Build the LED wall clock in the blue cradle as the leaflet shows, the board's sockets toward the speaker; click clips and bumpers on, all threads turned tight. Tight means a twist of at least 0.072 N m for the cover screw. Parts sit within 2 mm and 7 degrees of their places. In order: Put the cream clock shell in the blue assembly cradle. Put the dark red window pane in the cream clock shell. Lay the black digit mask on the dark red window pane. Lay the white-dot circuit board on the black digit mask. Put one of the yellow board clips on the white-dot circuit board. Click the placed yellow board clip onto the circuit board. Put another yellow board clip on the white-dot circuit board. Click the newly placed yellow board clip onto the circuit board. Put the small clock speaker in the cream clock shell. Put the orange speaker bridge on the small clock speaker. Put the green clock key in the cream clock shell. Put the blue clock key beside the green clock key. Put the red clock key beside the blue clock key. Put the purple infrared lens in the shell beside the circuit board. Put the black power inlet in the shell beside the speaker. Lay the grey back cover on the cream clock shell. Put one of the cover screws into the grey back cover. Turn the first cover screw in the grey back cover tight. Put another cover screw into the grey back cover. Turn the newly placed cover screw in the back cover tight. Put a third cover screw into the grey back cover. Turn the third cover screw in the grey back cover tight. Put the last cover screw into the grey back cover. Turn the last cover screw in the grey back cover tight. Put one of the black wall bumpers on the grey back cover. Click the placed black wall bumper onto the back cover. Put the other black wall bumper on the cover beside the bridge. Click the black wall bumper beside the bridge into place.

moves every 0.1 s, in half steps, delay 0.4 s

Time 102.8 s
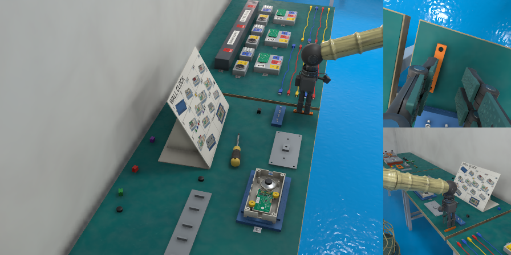C536 R616766657500600499471499404037e724664627

hold
hold
R498498496
R498498496
hold
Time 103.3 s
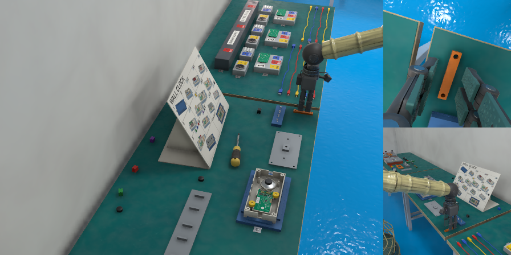C536 R618767661501600500471500404037e724664627

hold
hold
hold
hold
hold
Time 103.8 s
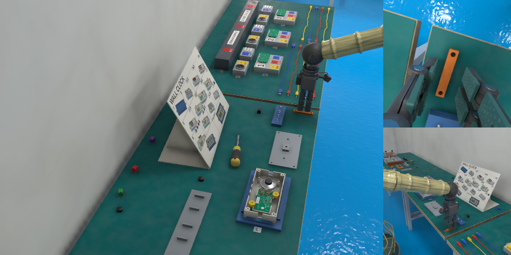C536 R617766660501600500471500404037e724664627

hold
R498496496
hold
hold
hold
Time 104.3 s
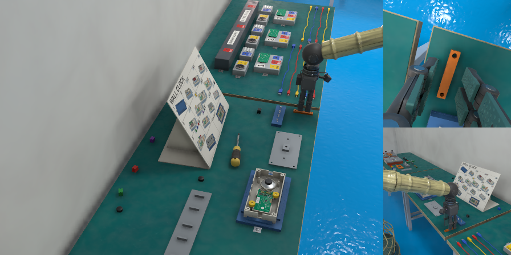C536 R618767660501600500471500404037e724664627

hold
R501500501
hold
R501502501
hold
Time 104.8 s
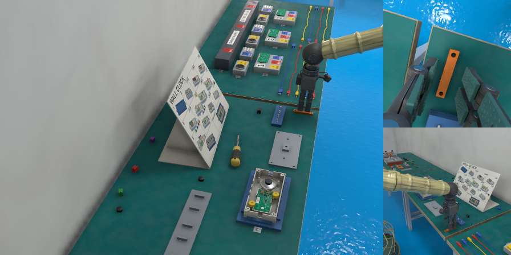C536 R617766660501600500471500404037e724664627

hold
R500496497
R500500497500500500490
R497506497
R496514496
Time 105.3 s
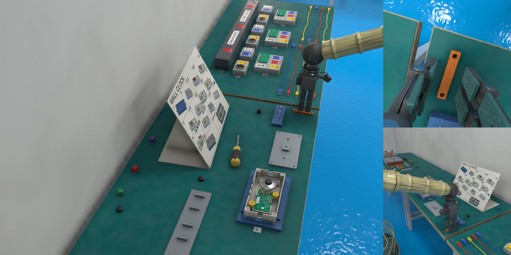C536 R618767660501600500471500404037e724665627

R496520496e492506503
R499522499
R500518500501502501500
R501510499
hold
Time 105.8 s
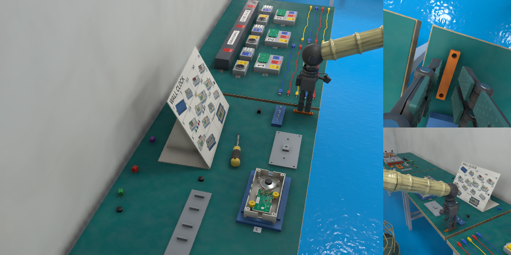C536 R617768660501600500471500404027e723664627

hold
hold
R499498499500500500474
hold
hold
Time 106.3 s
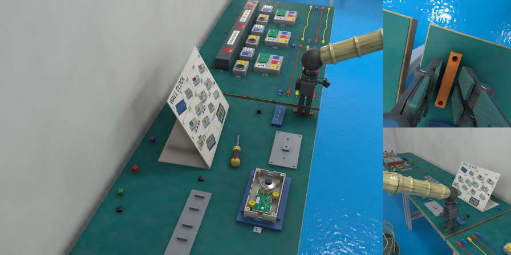C536 R617773660500600500470500404027e722665628

hold
hold
hold
R500500497
hold
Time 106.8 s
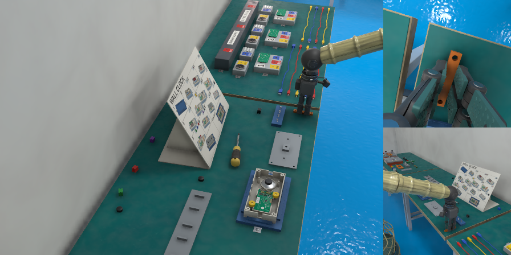C536 R617772660500600500470500404013e722665628

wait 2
R497486492
R492468479
R476446449
R460436416e491474498
R447452388e470464500
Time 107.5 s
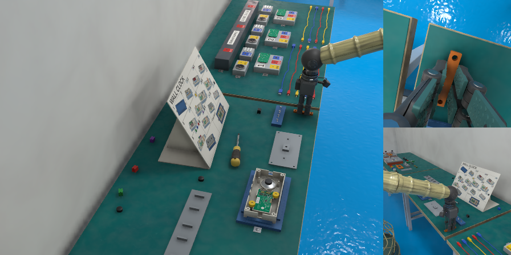C536 R617772660500600500470500404013e722665628

R442476373e449456503
R439490368e435454504
R439494368e425456503
R439498368e416458501
R439500370e406458497
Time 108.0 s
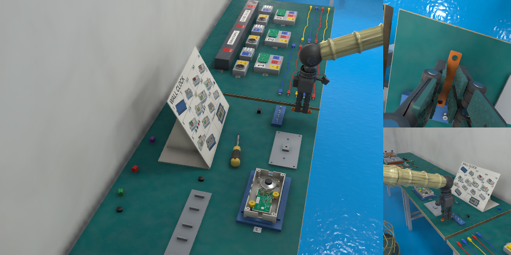C536 R611761647500600501470501405013e720659627

R442504373e399460493
R443504374e392462489
R440500372e384464483
R439498368497498500500e377466476
R440500366e376468470
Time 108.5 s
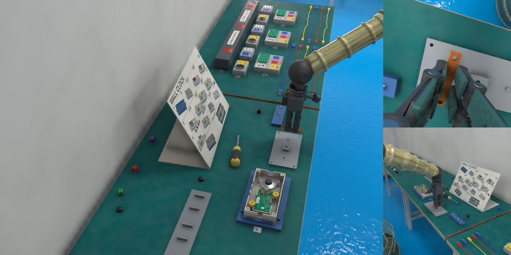C536 R593759608501600502470502405013e698645627

R442500370e373474462
R442500376e377478457
R444500383e385484454
R458504409e413492463
R474506442e445498475
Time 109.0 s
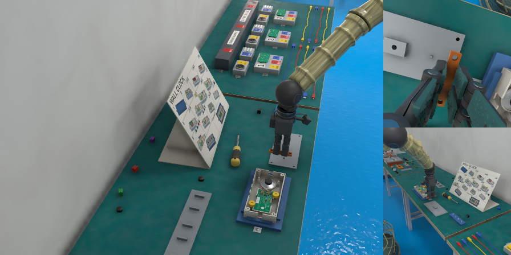C536 R578760573501600501471501404013e665635621

R487504472e474502490
hold
hold
hold
R500504500
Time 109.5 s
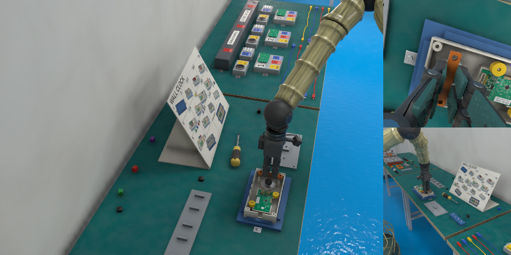C536 R566760547501600501471501404013e638630610

R499510501
R497510500
R499508499
R501506499
R501506499
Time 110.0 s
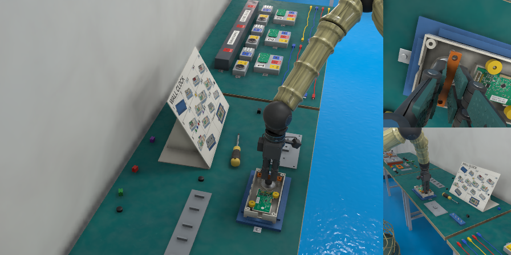C536 R566761546501600500471501404013e637631610

R500504500
R500504500
hold
hold
hold
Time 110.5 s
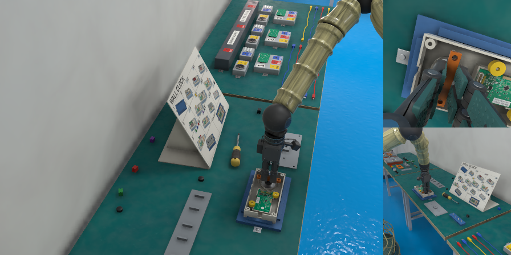C536 R566763546501600500471501404013e636632610

R500502500500500500511
hold
hold
hold
hold
hold
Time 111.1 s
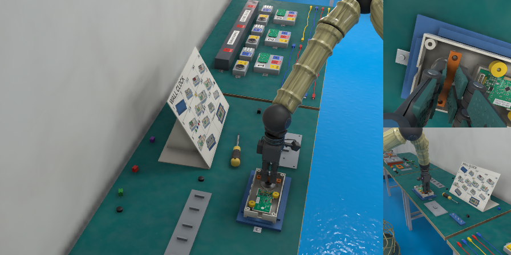C536 R566764546501600500471500404013e636632610

R501488499
R498474496
R491450486502506504500e514472491
R476432473503516508540e507460480
R455426449507530517540e480442456
R439434427511542523540e448428427
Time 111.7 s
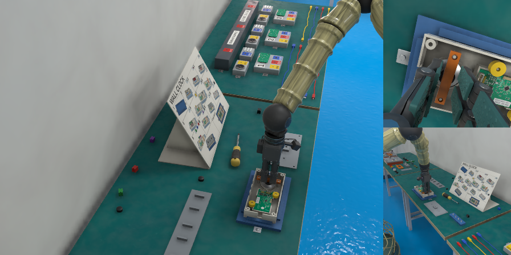C536 R566762546501600500471500404024e636632610

R429454415516548527522e418428400
R427476414519550527500e400452392
R432490418520548523500e393472389
R435498423520546520500e394480379
R447498436517538517500e414484392
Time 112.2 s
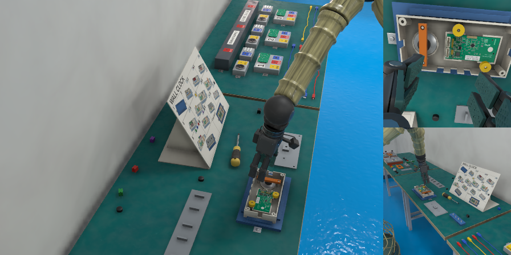C536 R555745534487599509447501415074e633619600

R465498455512524513500e445492424
R483498480506512508500e472496459
R496500496
hold
hold
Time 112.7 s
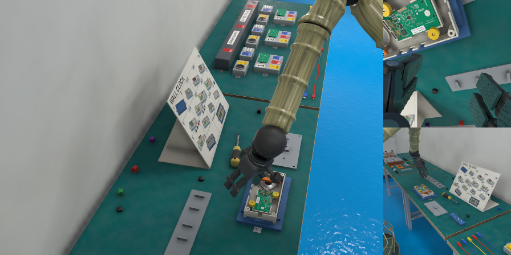C536 R539743515478592532419501441075e606610569

B500500499
B500500495
B500500487
B500500478
R501500501 B500500469
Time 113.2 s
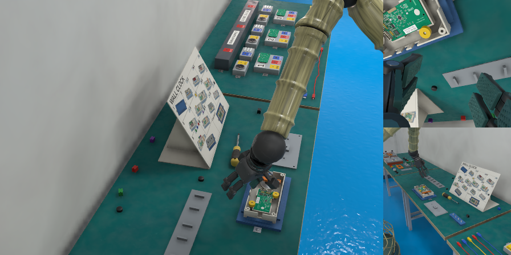C536 R537743512476590536416500445075e602609564

B500500461
R501500501 B500500454
B500500448
R501498501 B500500442
R501498501500502500500 B500500436
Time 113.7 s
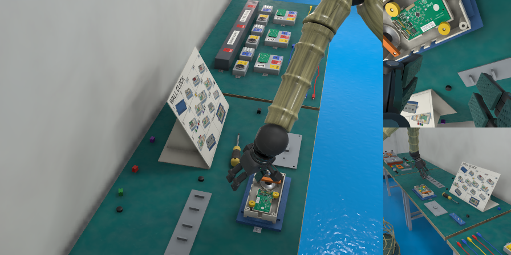C536 R541743521479590537413500451075e610609568

B500500431
B500500426
B500500423
B500500420
R501500499 B500500419
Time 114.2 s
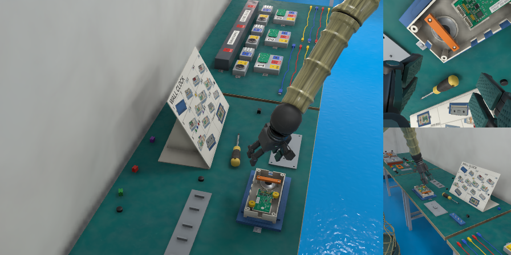C536 R562743551488591541404500473075e636609580

B500500418
B500500418
B500500419
B500500420
B500500423
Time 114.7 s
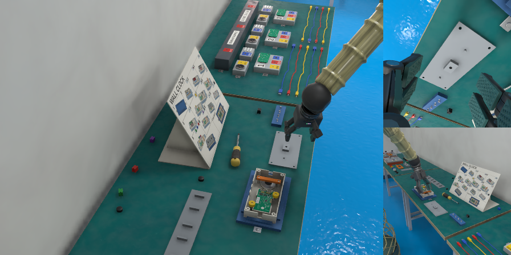C536 R598743580501591542400500503075e677609586

B500500427
B500500431
B500500436
B500500442
B500500449
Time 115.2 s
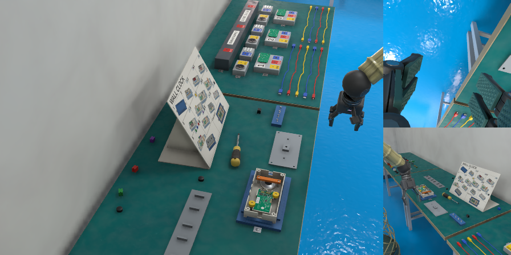C536 R641743597513591540405500532075e718609579

R497500500 B500500456
B500500463
R497500500 B500500470
B500500478
B500500487
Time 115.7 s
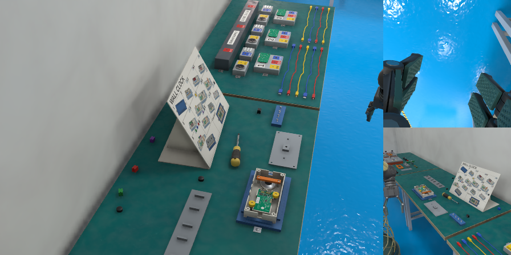C536 R675743601522591536415500552075e748609566

R497500500499498499500 B501500495
B508500500
R497500500500500500500 B520500501
B533500501
B545500500
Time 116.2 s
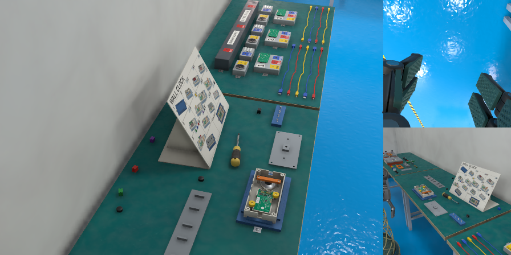C536 R689743600525591534420500560075e759609558

B553500500
B557500500
B559500501
B558500501
B552500500
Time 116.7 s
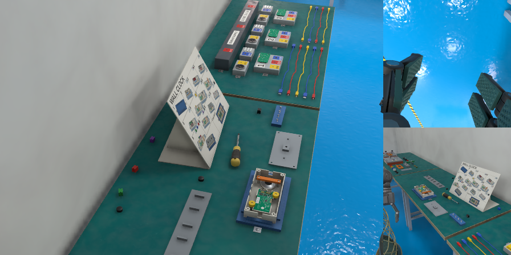C536 R691743617525591534419500559075e761609571

B543500500
B533500500
B520500500
B507500501
B500500505
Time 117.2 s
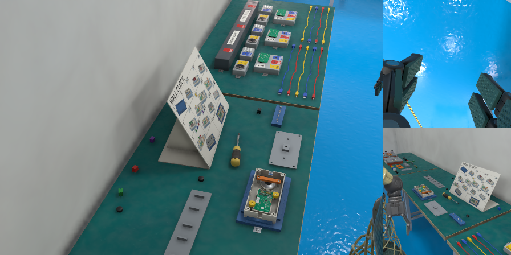C536 R695744645525591534419500559075e766609601

B499500512
B500500520
B500500527
R499500501 B499500533
B499500539
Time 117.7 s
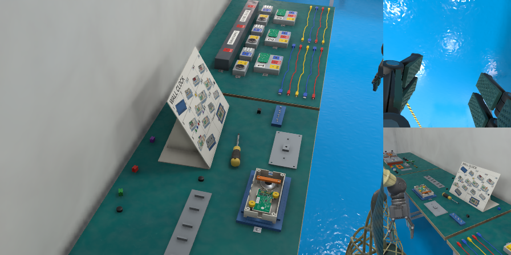C536 R694743653525591535419500558075e767609611

B500500546
R497502500 B500500552
B500500557
B500500562
R499498499 B500500567
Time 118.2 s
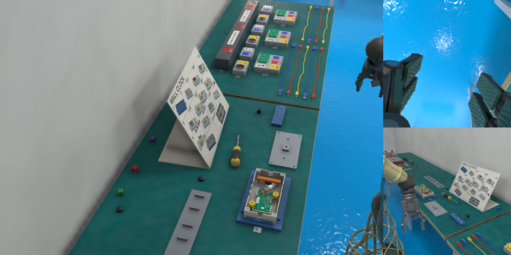C536 R676743653520591537412500548075e754609619

B500500571
B500500574
B500500578
R499498499 B500500580
B500500582
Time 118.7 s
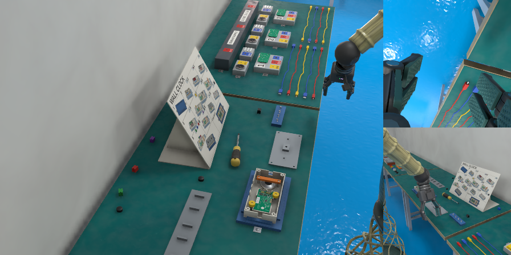C536 R644743648512591541404500529075e725609632

B500500583
B500500584
B500500584
B500500583
B500500582
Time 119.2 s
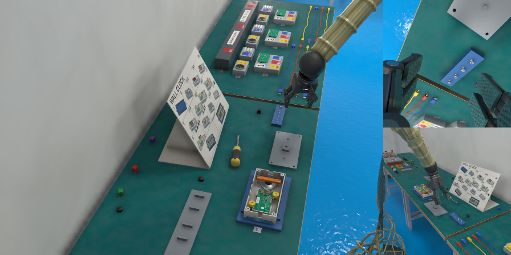C536 R602743630500591542400500500075e685609638

B500500580
B500500578
B500500575
B500500571
B500500567
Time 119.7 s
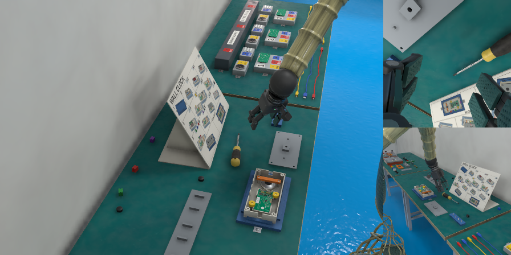C536 R562743594485591540406500465075e641609631

B500500563
B500500558
R501500501 B500500552
B500500546
B500500540
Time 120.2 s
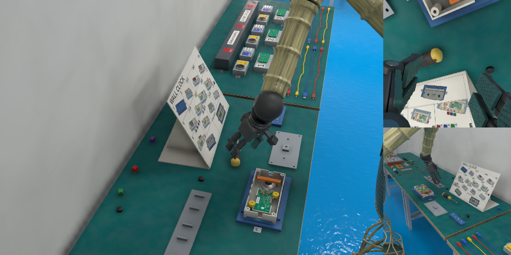C536 R543743561476591535418500443075e607609614

B500500534
B500500527
B500500520
R500500503 B500500513
hold
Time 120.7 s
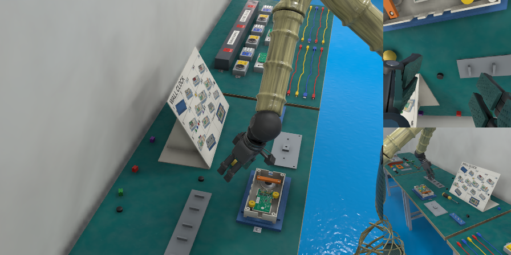C536 R534743531469591529431500428075e587609597

hold
hold
hold
hold
R483500504498488496460
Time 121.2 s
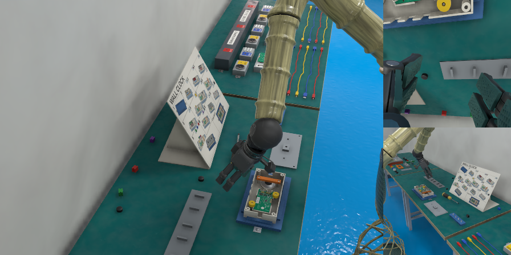C536 R532743523468591528435500424075e580609591

R462500506494472492460
R441504512494458486460e498536565
R429510514492448482476e491554573
R423512514493444481500e488564570
R423514514496442480500e483570558
R424518516499442480500e477576544
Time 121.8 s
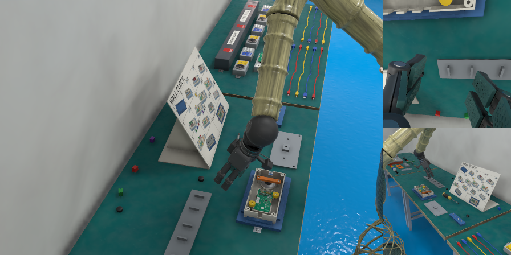C536 R528743524468592523443501418054e581611595

R424522516500442479500e471580530
R422524516503440479500e465580512
R419524516506436478500e461578492
R417522515507436480500e458576476
R413524516512432481500e455572457
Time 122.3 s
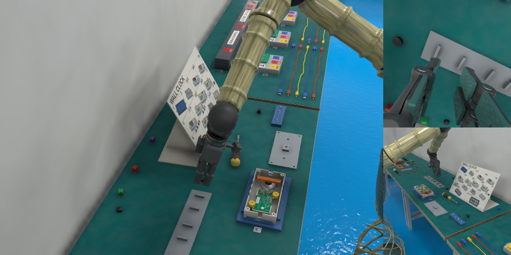C536 R508747527480598505491503400031e576628611

R408526519516428482500e449568434
R403526518520426483500e448568417
R399528520525422484500e452572406
R395528522528420487500e457568395
R391526523531418493500e462560389
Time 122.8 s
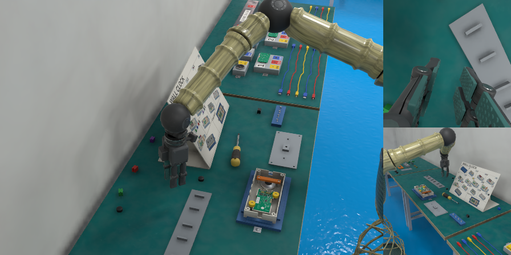C536 R485753532500600504549503413031e565650608

R388522523532416497500e472550390
R410514516528430501500e485534420
R440504511520452505500e490520454
R468498506512474505500
hold
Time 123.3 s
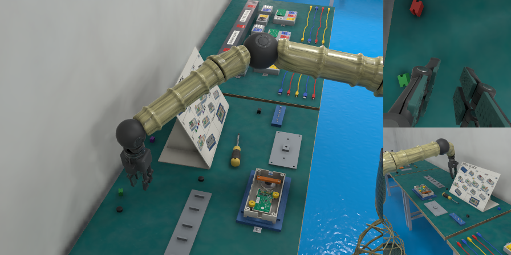C536 R457761538505596527595504469031e553669582

R497496497
hold
R500500503500500500494
R499504501499500501500
R499508499
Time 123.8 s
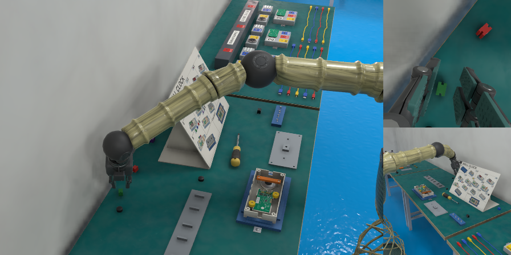C536 R443763541492591540600505508031e551676569

R500516497500500503500
R500524497
R500524497
R499516499
R499506499
